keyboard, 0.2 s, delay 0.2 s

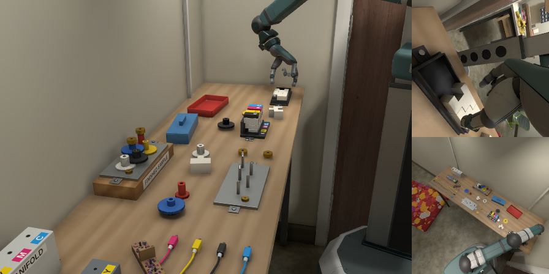R 284 430 1502, -17 89 -41, 97 8 -22, 43, tips 15 7 125, 15 86 126, 6 43 74. Base. Camera 499, -1 40 92, 100 3 0

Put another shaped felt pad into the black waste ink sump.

> d2 r1 s3 i1 q5 j6
